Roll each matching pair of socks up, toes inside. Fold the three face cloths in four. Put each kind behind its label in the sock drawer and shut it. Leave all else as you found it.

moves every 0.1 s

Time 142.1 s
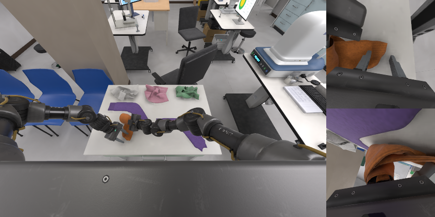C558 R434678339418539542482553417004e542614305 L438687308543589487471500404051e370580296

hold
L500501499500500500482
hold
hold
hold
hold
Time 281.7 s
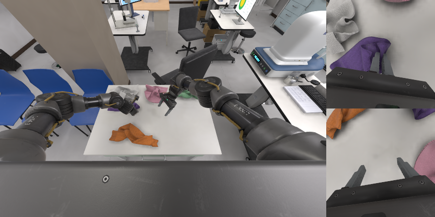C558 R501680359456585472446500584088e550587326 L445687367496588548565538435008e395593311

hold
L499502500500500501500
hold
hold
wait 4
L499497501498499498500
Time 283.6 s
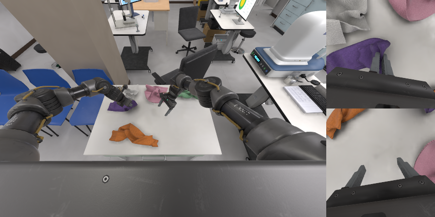C558 R501680359456585472446500584088e550587326 L440676369520594526583498444008e387587309

L489495504493491488500
L489496504493491488500
L490497504494491488500
L489499503495490489500
L488500503495490489500
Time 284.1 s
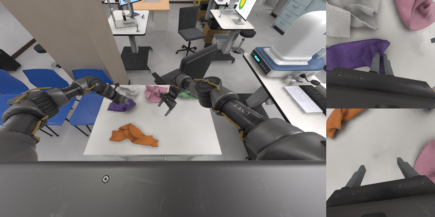C558 R501680359456585472446500584088e550587326 L434674371536591520588473461008e384587306

L488503503496490488500
L489504504497490487500
L488506503497489488500
L488506504497489488500
L488507503497490487500
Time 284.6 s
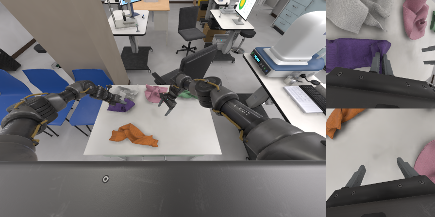C558 R501680359456585472446500584088e550587326 L428676373550584523586455477008e382591302

L489508502497491487500
L489510502497491487500
L490511502498492487500
L492510502498493489500
L495507502499495492500
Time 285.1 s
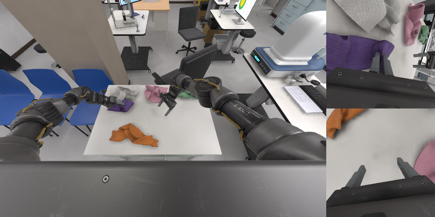C558 R501680359456585472446500584088e550587326 L423681374564572528576435492008e384596301

L497504500499497495500
hold
hold
hold
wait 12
L500503500
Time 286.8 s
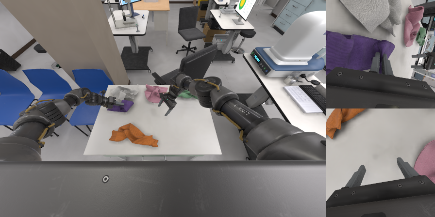C558 R501680359456585472446500584088e550587326 L422682374566570528574433493008e386597301

L501506500500500500510
L503504500
L505499500500500500521
L505494499
L504492498
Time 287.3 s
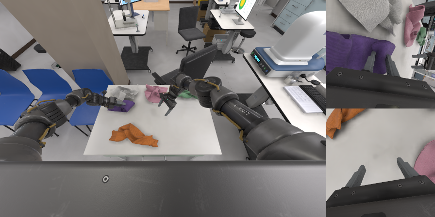C558 R501680359456585472446500584088e550587326 L424683374566570528574433493029e386598301

L502490498
L500490498
L497490497
L495490496500500500504
L492488496
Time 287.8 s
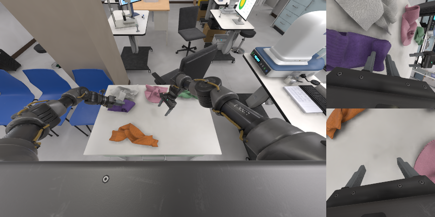C558 R501680359456585472446500584088e550587326 L423678372566570528574433493029e381596298

L491489496e487490495
L491490497e490491496
L492493498
L495496499
hold
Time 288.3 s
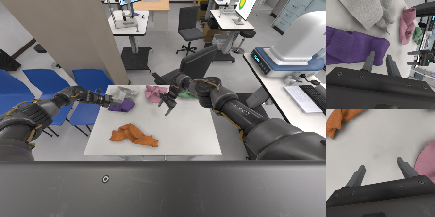C558 R501680359456585472446500584088e550587326 L419674371566570528574433493033e377593296

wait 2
L500499500
hold
L500498501500500502503
L502496503500501505500
L503493506501502509509
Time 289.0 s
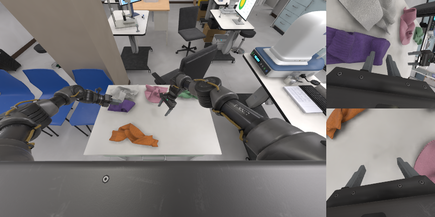C558 R501680359456585472446500584088e550587326 L419673372564572528576435493033e377592296

L505491508502503513500
L507491508502503516505
L508492507502503518500
L509494506502503518506
L509496504501504518500
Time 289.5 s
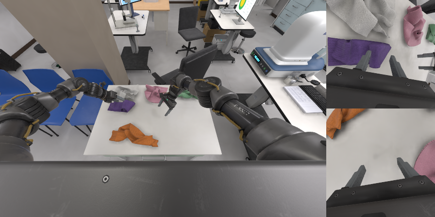C558 R501680359456585472446500584088e550587326 L422669375544585528590458487053e377587300

L511497503502504517503
L512500501502504517500
L515503498503504517500
L519504496503505517500
L522507493503505517504e520500516
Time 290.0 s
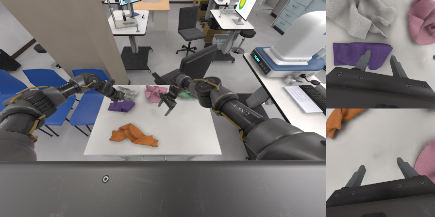C558 R501680359456585472446500584088e550587326 L429669375520594529597486479056e383586306

L522509492503505517500
L518510493504505517500
L513512495504505517500
L507516497503504513500
L503521498
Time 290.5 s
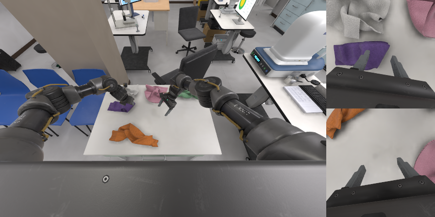C558 R501680359456585472446500584088e550587326 L437674373498594533595512472060e394588313

L500524499
L498521500
L498515500500500500500
hold
hold
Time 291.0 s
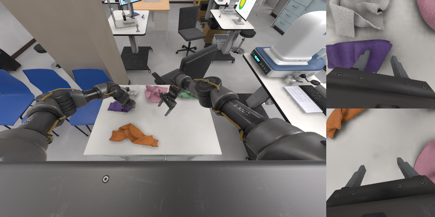C558 R501680359456585472446500584088e550587326 L437684373495594533594515471060e397592312

L501500500
hold
hold
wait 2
L500502500
L500504500
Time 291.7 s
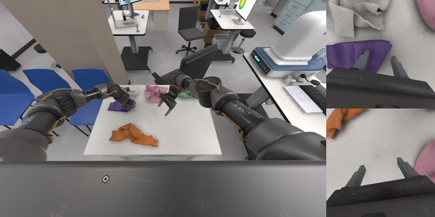C558 R501680359456585472446500584088e550587326 L437684373495594534594515471060e397593312

L500506499
L500506499
L500506500
L500506500
L500506500
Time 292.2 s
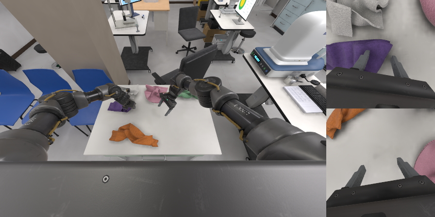C558 R501680359456585472446500584088e550587326 L437687373495594534594516471060e398594312

L500500500500500500500
hold
hold
hold
hold
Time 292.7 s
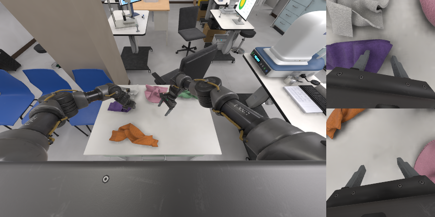C558 R501680359456585472446500584088e550587326 L437686373494594534594516471060e398594312

hold
hold
L500502500500500501500
L499503500501500502495
L499503500501500504500
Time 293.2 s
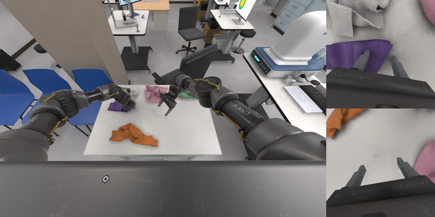C558 R501680359456585472446500584088e550587326 L436686373492593535594519471060e398594312

L498502500501500504488
L497501501501500505500
L497502501501500504493
L496502501502500505500
L496501501502500505494
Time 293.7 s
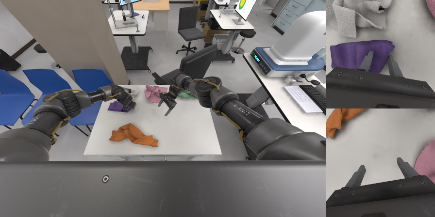C558 R501680359456585472446500584088e550587326 L435687373484591537592527472036e400595313

L496501501502500506500
L496501501501500505494
L496501501501500506500
L496501501502500507493
L496501501503500508500
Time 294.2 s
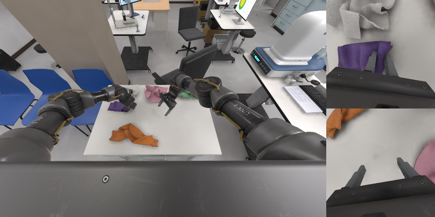C558 R501680359456585472446500584088e550587326 L433686374475588540589538473023e403595314

L495500500503500508495
L496500501502500508500
L496500501502500508491
L496500501502500506491
L497499501501500504495
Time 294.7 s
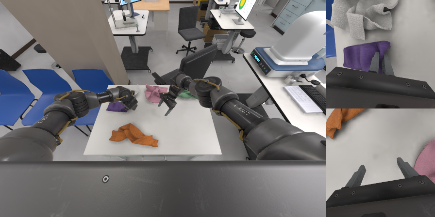C558 R501680359456585472446500584088e550587326 L431686374465583543583549474007e407597315

L497499501501500502495
L499500501
L499501500500500501500
hold
L499501501
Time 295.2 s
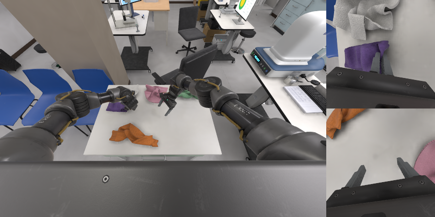C558 R501680359456585472446500584088e550587326 L431686374463582543582551474007e408597315

L499501501
hold
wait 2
L500497500499499497500
L500493500498498493500
L498487500497498489500
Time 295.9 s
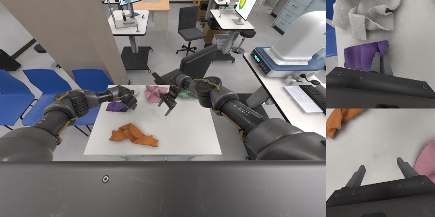C558 R501680359456585472446500584088e550587326 L430685375466584542585547475007e406596315

L498484500497497487500
L496483500496496485500
L496485500496496485500
L495487500497496485500
L495489500497496485500
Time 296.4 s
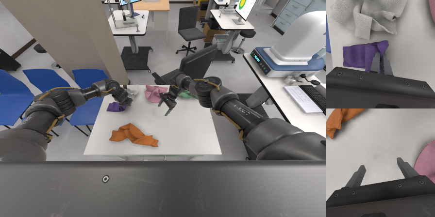C558 R501680359456585472446500584088e550587326 L429678375485592536595524478007e395591312

L492490500497495484500
L491490500498495484500
L489491499498495484500
L488492499498495485500
L486493499498495485500
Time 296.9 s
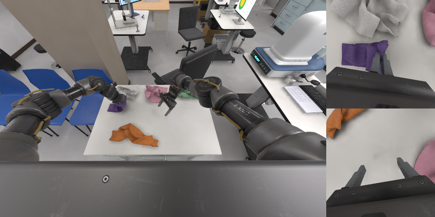C558 R501680359456585472446500584088e550587326 L424673374507595532599498486007e384589305

L486495499498495485500
L486498499499495484500e482497486
L485500499499495484500e484499486
L483502499500495485500
L482503499500495485500
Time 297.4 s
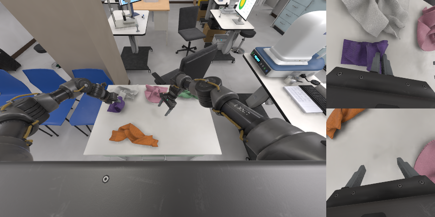C558 R501680359456585472446500584088e550587326 L417672374528590532596472495007e376588298

L482505499500495485500
L481505500500495484500
L483508500500495484500
L484508500501495485500
L486511500501495485500
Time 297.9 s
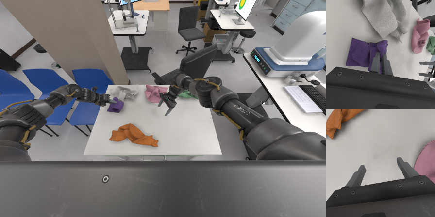C558 R501679359456585472446500584088e550587326 L408675374548580535585448502007e374592293

L487512500501495485500
L490512500500496487500
L493509500500497491500
L497505500
hold
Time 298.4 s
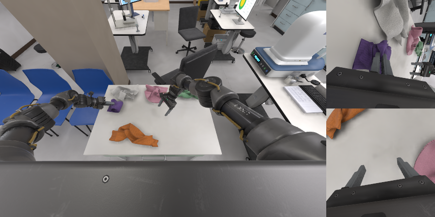C558 R501680359456585472446500584088e550587326 L403680374560570539574433507006e378596294

hold
hold
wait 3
L500500500
hold
hold
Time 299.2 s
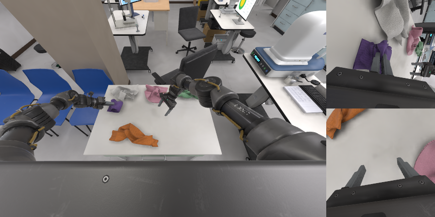C558 R501679359456585472446500584088e550587326 L403680374560570539574433507006e378596295

L498502500500501498500
L496503499500501497500
L494504499499501496500
L493503500499501497500
L495503500499501497500
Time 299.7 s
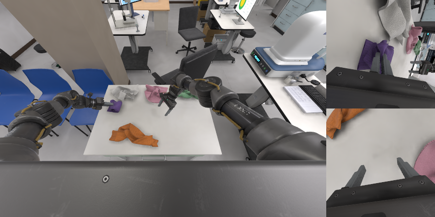C558 R501680359456585472446500584088e550587326 L401682373564567538571430506006e383596300

L495502500499501497500
L496502499
hold
hold
hold
hold
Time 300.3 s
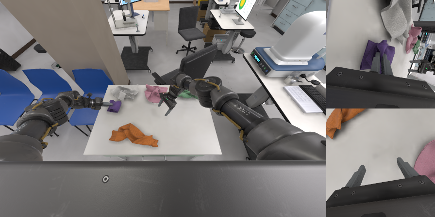C558 R501679359456585472446500584088e550587326 L400682373566566536569428506006e388597303

L503498500500500500507
L505496501500500500522
L505494500
L504491500500500500518
L501490499
